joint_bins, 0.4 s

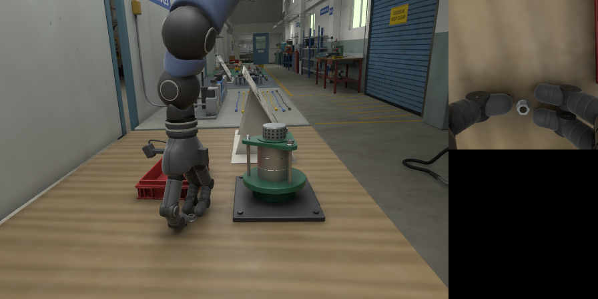R joints 1 109 -56 93 -34 16 -89, 337 -943 2, 1 -1 -100, -100 -2 -1, 22, tips 0 -23 158, 15 22 160, -15 22 160. Torso joints 744. Base. Camera 857 -640 329, -88 -37 -29, -37 93 -4

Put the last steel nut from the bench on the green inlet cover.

128 128 128 128 128 128 128 16 128 134 128 128 122 128 128 122 128 128 128 128 128
